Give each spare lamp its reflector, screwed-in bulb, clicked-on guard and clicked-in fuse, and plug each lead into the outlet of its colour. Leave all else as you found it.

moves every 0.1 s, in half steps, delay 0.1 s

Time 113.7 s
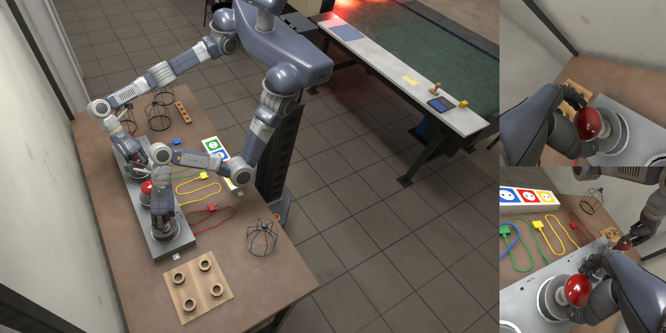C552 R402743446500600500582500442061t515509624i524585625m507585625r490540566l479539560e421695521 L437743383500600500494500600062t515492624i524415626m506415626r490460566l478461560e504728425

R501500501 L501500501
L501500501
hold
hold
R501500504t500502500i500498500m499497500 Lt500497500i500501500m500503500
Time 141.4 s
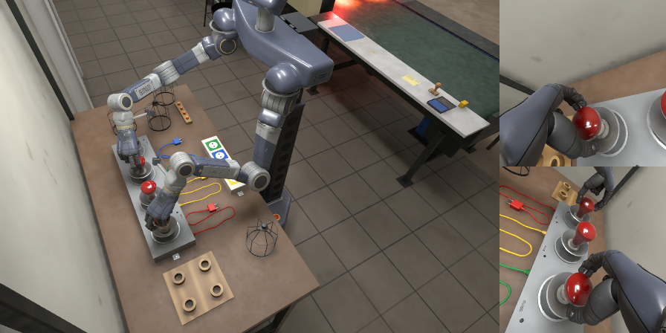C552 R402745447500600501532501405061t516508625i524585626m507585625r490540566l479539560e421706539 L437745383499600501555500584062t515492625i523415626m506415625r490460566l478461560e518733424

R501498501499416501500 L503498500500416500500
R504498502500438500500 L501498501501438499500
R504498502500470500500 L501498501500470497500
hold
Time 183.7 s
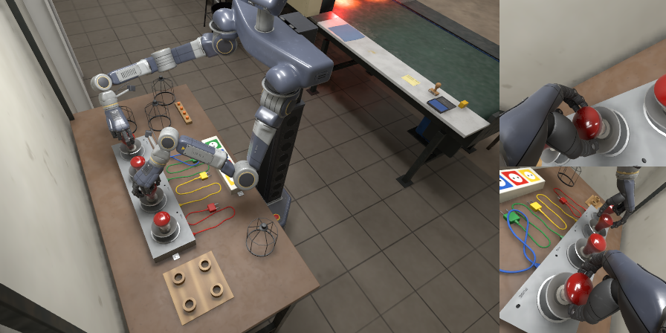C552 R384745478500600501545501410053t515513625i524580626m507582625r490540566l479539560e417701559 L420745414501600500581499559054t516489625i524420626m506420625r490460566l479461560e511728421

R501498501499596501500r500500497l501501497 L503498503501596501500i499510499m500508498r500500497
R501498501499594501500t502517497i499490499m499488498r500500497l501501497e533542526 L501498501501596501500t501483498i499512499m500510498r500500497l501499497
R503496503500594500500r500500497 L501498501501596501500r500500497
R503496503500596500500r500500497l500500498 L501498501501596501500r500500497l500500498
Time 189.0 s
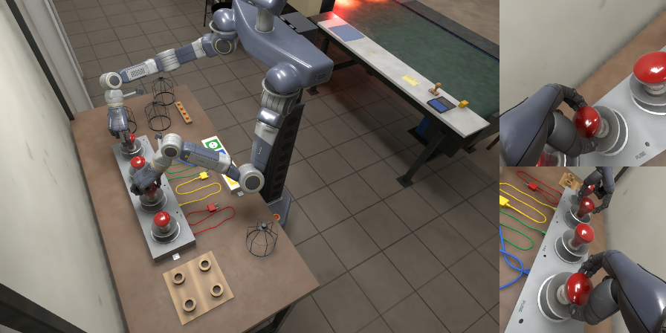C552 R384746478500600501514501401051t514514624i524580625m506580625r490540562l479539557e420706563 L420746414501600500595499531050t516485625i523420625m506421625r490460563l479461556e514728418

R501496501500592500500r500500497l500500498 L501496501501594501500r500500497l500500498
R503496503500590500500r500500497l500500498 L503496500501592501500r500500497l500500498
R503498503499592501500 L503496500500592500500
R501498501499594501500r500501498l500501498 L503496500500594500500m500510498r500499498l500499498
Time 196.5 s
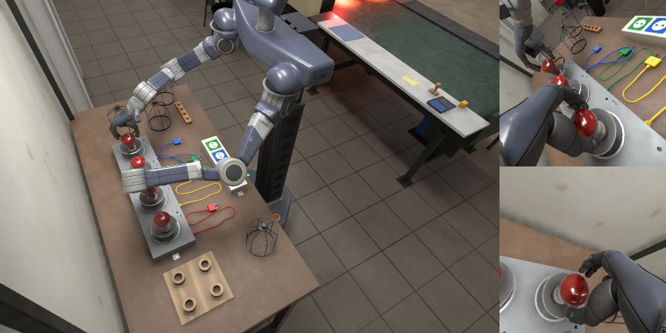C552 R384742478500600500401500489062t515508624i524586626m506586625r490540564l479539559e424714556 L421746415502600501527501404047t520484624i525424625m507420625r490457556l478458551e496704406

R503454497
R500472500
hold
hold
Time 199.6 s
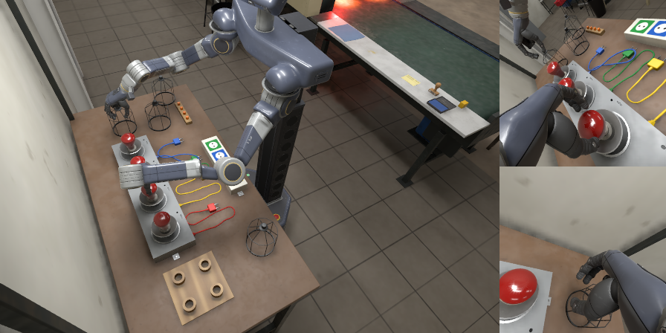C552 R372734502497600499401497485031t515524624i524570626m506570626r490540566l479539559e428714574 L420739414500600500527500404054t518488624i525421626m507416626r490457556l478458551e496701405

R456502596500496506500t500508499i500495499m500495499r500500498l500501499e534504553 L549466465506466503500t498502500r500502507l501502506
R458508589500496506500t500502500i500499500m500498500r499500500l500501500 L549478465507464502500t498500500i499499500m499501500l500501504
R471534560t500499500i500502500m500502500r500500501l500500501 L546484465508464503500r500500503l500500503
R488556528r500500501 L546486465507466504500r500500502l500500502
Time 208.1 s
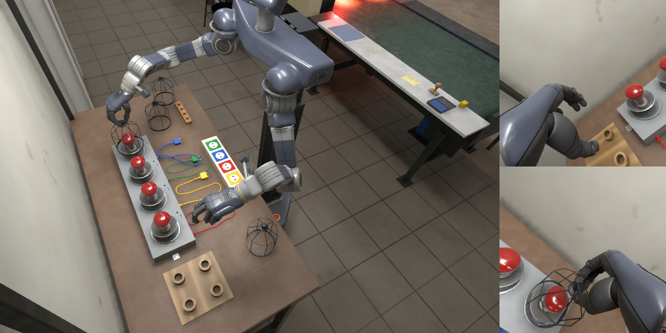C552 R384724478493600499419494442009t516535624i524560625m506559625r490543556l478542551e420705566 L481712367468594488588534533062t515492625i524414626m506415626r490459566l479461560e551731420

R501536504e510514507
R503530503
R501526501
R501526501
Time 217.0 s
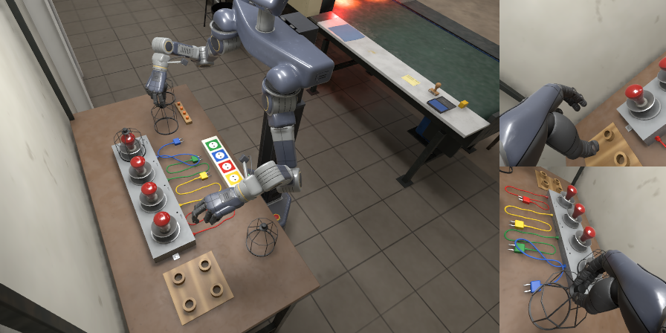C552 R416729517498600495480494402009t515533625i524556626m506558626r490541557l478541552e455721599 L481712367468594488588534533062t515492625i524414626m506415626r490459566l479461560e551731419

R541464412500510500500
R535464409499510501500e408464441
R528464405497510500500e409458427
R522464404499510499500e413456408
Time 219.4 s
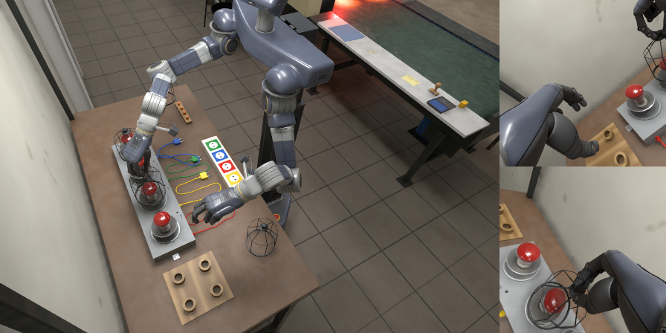C552 R419719414497600495449494414009t515533625i524555625m507558626r490543556l478542551e423690515 L481712367468594488588534533062t515492625i524414626m506415626r490459566l479461560e551731419

hold
hold
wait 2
R500498506
hold
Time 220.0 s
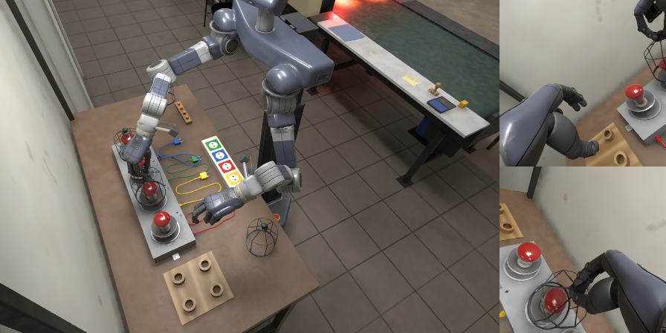C552 R420719414497600495449494414009t515533625i524555625m507558626r490543556l478542551e423690515 L481712367468594488588534533062t515492625i524414626m506415626r490459566l479461560e551731420

hold
hold
R501506501
R503518500497500500500
R503538500
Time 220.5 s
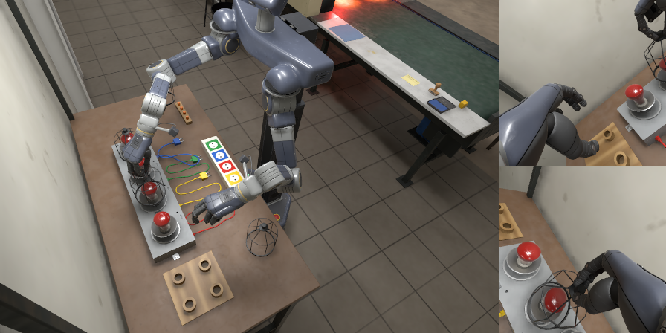C552 R419720415497600495449494414009t515533625i524555625m507558626r490543556l478542551e423690516 L481712367468594488588534533062t515492625i524414626m506415626r490459566l479461560e551731420

R500550503
R500546503
R500536503i497489496
R503530503
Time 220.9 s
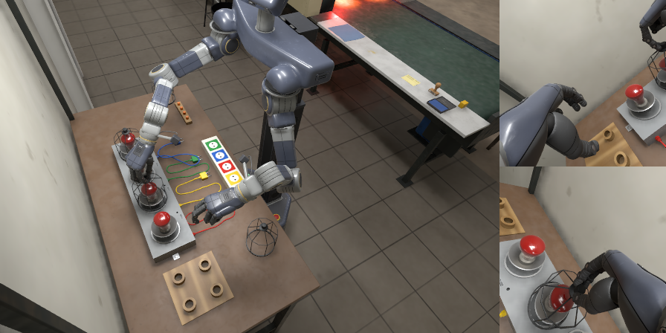C552 R420728414497600494449493414009t515533625i524555625m507558626r490543556l478542551e424696517 L481712367468594488588534533062t515492625i524414626m506415626r490459566l479461560e551731420

R501526504
R501526504e501506501
R500536503m499494499
R498542504i499493497m499492497
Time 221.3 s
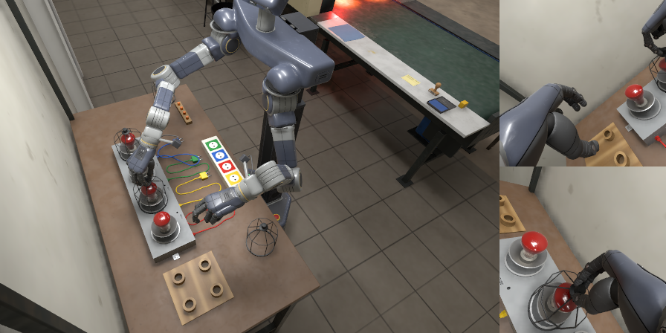C552 R420733414496600493449492414009t514532625i523555625m507558625r490543556l478542551e424698518 L482711368468594488588535533062t515492625i524414626m506415626r490459566l479461560e551731420

R498546504
R498548504
hold
hold
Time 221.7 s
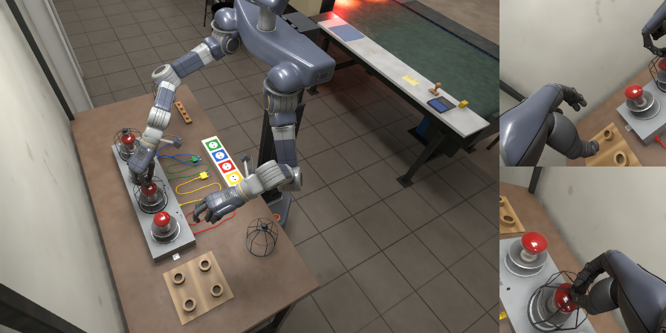C552 R420734414496600492449491414009t514532625i524554625m506558624r490543556l478542551e424698518 L482711368467594488588535532062t515492625i524414626m506415626r490459566l479461560e550731420

R496502498500500500500
hold
R496504496
hold
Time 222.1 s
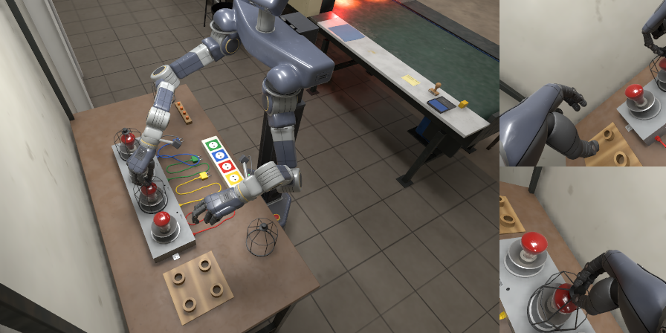C552 R420733414496600492449491414009t514530625i524553625m506556625r490543556l478542551e424698518 L481712367468594488588534533062t515492625i524414626m506415626r490459566l479461560e551731419

hold
R501500501500500500500
hold
R500500500
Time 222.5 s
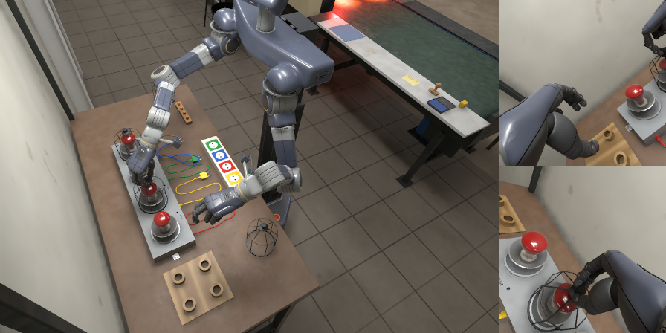C552 R420733414496600492449491414009t514531625i524554625m506557625r490543556l478542551e424698518 L481712367468594488588534533062t515492625i524414626m506415626r490459566l479461560e551731419

hold
Rt502517495i499496499m500495498
Rt501506498i500498499m500498499
Rt500499500i500501500m500501500
Rt500498500i500502500m500502500
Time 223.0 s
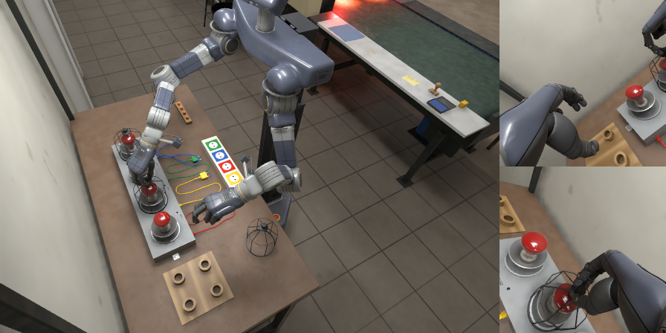C552 R420733414496600492449491414010t514530625i524554625m506557625r490543556l478542551e424698518 L481712367468594488588534533062t515492625i524414626m506415626r490459566l479461560e551731419

Rt500497500i500504500m500503500
Rt500497500i500505500m500504500
Rt501495499i500509500m500507500r500499502l500499503
Rt502496499r500498506
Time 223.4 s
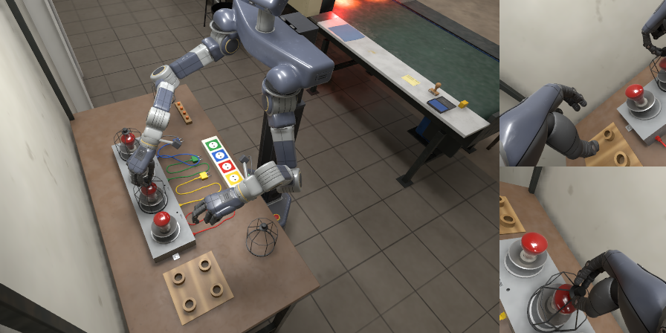C552 R420733413496600492449491414018t514527625i524559625m506561625r490543556l478542551e424698518 L481712367468594488588534533062t515492625i524414626m506415626r490459566l479461560e551731419

Rt502498499i500506500r500499504l501497504
Rr500497504l501498503
R501500504t501501500r500498504l501499503
R501512504501500499500t500502500
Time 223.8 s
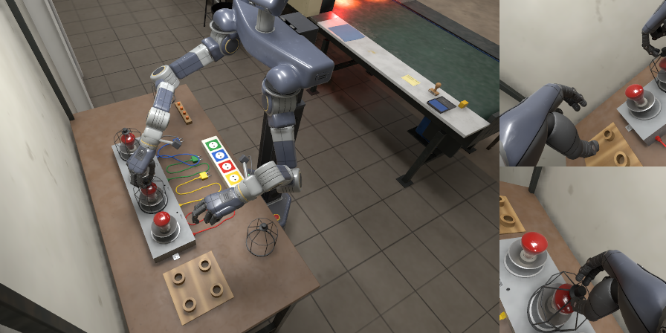C552 R420733413496600492449491414026t515525624i524566625m506566625r490540562l479539556e424698518 L481712367468594488588534533062t515492625i524414626m506415626r490459566l479461560e551731419

R500524506504500499500l500500502
R500512506r500501502l500500502
R500492503t500502501
R500458500t500503500m500498500
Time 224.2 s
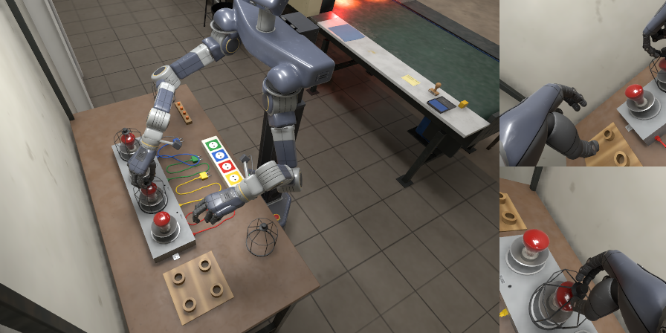C552 R420735414496600494449493414027t515525624i524566625m506567625r490540565l479539559e425698517 L482712367468594488588535533062t515492625i524414626m506415626r490459566l479461560e551731420

R501426501t500506499i499498500m500497499r500500498l500501499
R504428504t500501500i500500501m500501500r500500501l500500501
R504448504r500500501l500500501e493468490
R503470503
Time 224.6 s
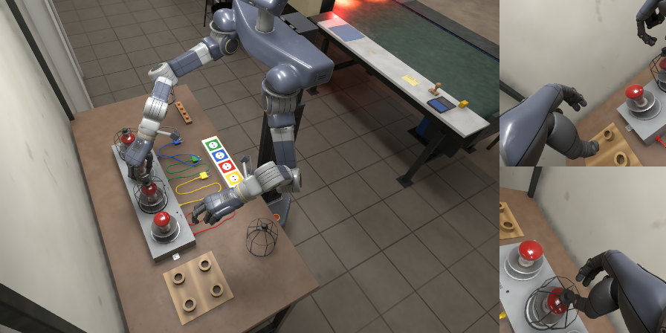C552 R420722414497600494449493414022t515529624i524566626m506566625r490540566l478539559e424693516 L481712367468594488588534533062t515492625i524414626m506415626r490459566l479461560e551731419

hold
hold
R500500503
hold
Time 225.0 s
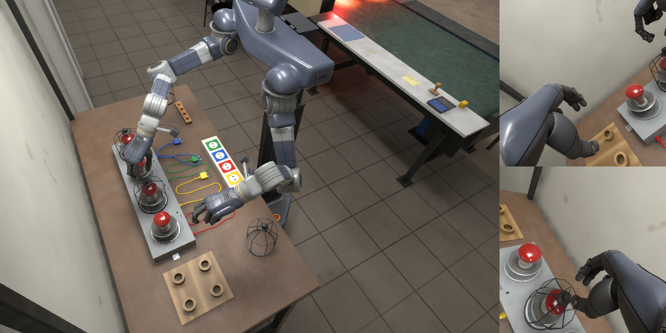C552 R420720414497600494449493414024t515528624i524566626m506567625r490540566l478539560e423691515 L481712367468594488588534533062t515492625i524414626m506415626r490459566l479461560e551731419

B496504500
B490513500
B482523500
B474532500
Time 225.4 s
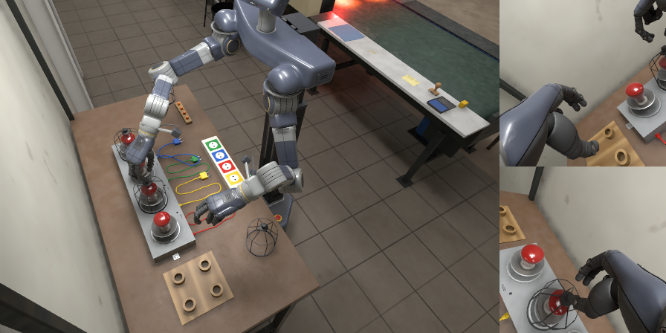C552 R421720413497600494449493414024t515528624i524566626m506567625r490540566l478539560e426691514 L483712367468594488588534532062t515492625i524414626m506415626r490459566l479461560e553731418

B468540501
B464545501
B462548500
B461549500
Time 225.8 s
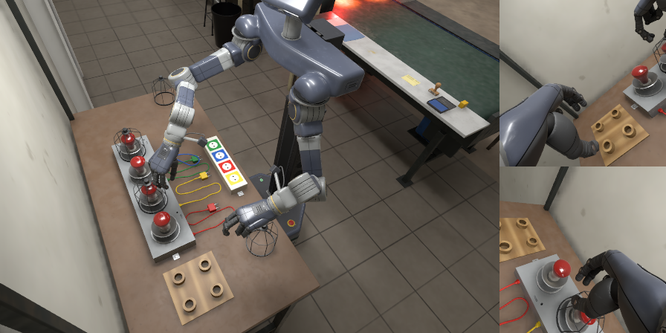C552 R446719403497600494449493414024t515528624i524566626m506567625r490540566l478539560e445691506 L508712357468594488588534533062t515492625i524414626m506415626r490459566l479461560e573731410

B462548500
B464545501
B468540501
B474533500
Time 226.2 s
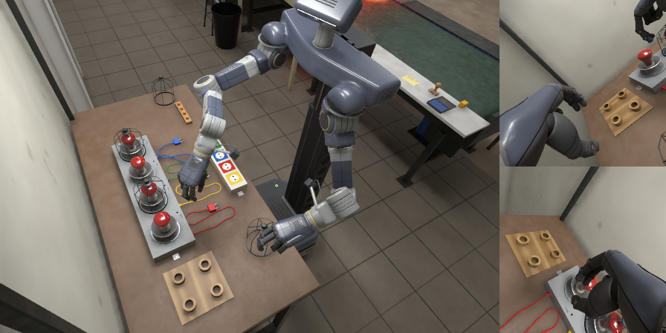C552 R471720393496600494449493414024t515528624i524566626m506567625r490540566l478539560e470691495 L532712346468594488588534533062t515492625i524414626m506415626r490459566l479461560e598731400

B480525500
B487516500
hold
hold
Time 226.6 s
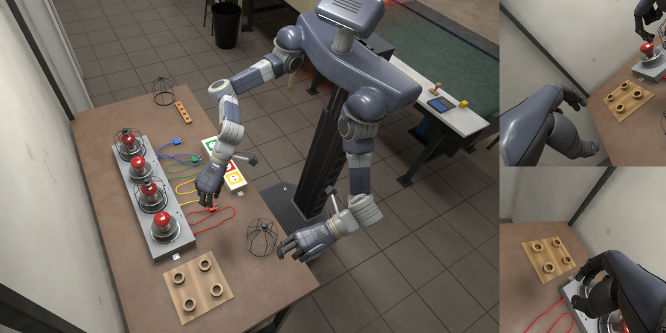C552 R483720388496600494449493414024t515528624i524566626m506567625r490540566l478539560e484691490 L544712341467594488588535533062t515492625i524414626m506415626r490459566l479461560e612731394

hold
hold
hold
hold
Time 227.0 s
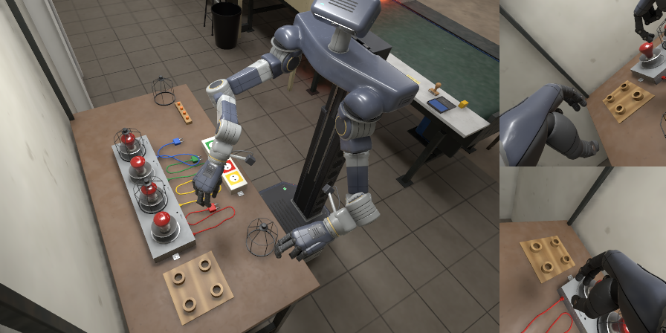C552 R481720389497600494449493414024t515528624i524566626m506567625r490540566l478539560e484691490 L542712342468594488588534533062t515492625i524414626m506415626r490459566l479461560e612731394

hold
hold
hold
hold
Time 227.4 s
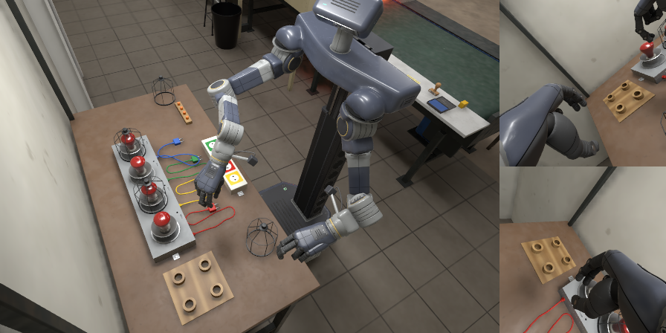C552 R482720388497600494449493414024t515528624i524566626m506567625r490540566l478539560e484691490 L543712342468594488588534533062t515492625i524414626m506415626r490459566l479461560e612731394

R495500521500506500500t500498500i500502499m500502500
R486500543500512500500
R473502570500518500500m500501500
R464506590500522500500t500499500e477520566
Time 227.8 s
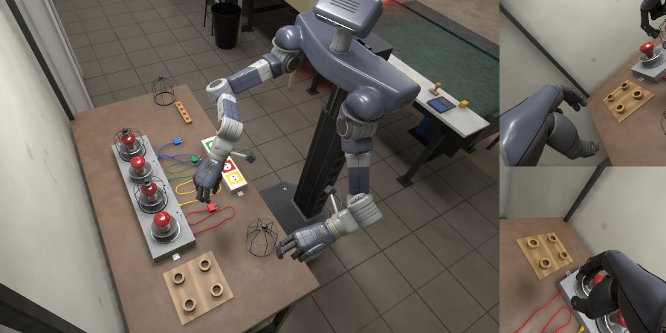C552 R479720394496600494444493417027t515526624i524568625m506568625r490540566l478539560e483692493 L543712342468594488588534533062t515492625i524414626m506415626r490459566l479461560e612731394

R460508601500526500500e480522574
R459506605500528500500e485524575
R460506604501528499500e489522576
R460508604501528499500e495522573
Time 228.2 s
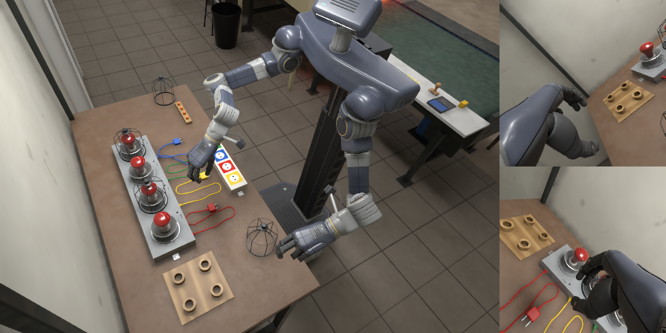C552 R470722416495600495429493430028t515526624i524568625m506568625r490540566l478539560e479697509 L543712342468594488588534533062t515492625i524414626m506415626r490459566l479461560e612731394

R459508605501528501500e501522574
R459508605503528500500e504520574
R459506605501528499500e508518572
R458506604500528500500e514518573
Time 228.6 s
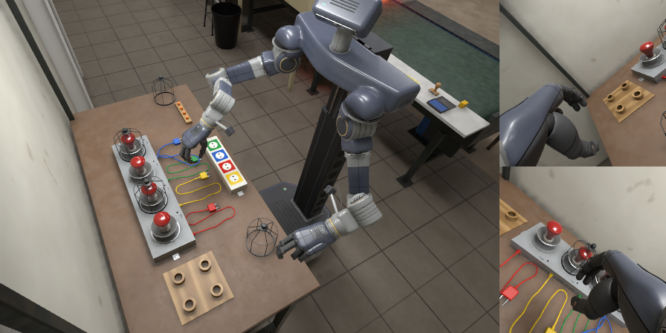C552 R461723439494600496415493447028t515526624i524568625m506568625r490540566l478539560e479703526 L543712342468594488588534533062t515492625i524414626m506415626r490459566l479461560e612731394

R458506604500528500500e519518570
R460506604501528499500e522516567
R460508604501528499500e525516564
R458508604501528501500e528514562
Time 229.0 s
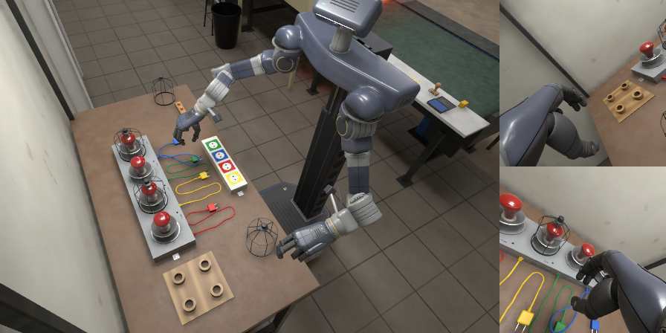C552 R452725462494600497406493467028t515526624i524568625m506568625r490540566l478539560e483707542 L543712342468594488588534533062t515492625i524414626m506415626r490459566l479461560e612731394

R458508604501528501500e531512559
R460506604501528499500e532510555
R460506604501528499500e534510550
R459506602500528500500e533508546
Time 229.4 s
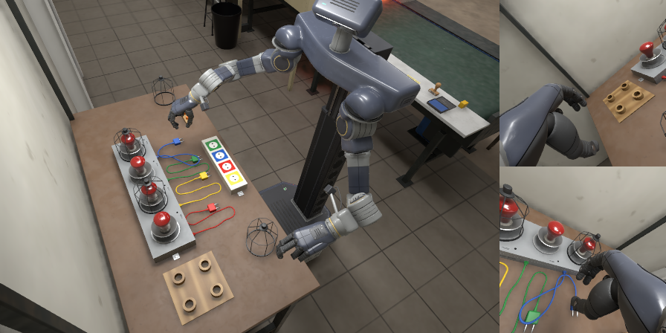C552 R443727481494600499401494485028t515526624i524568625m506568625r490540566l478539560e490710556 L543712342468594488588534533062t515492625i524414626m506415626r490459566l479461560e612731394

R459506602500528500500e531506542
R459506602501528501500e532504536
R459508602501528501500e529502533
R459508602500528500500e525502529
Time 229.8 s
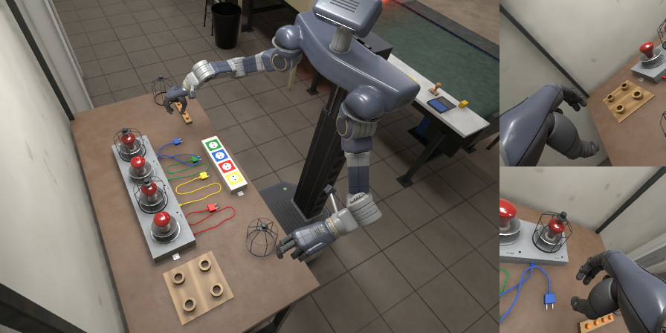C552 R433728507493600500401493509028t515526624i524568625m506568625r490540566l478539560e498712566 L543712342468594488588534533062t515492625i524414626m506415626r490459566l479461560e612731394

R459506602500528500500e521500525
R459506602500528500500e518496522
R459506602501528501500e515494519
R460506604501528501500e509492516
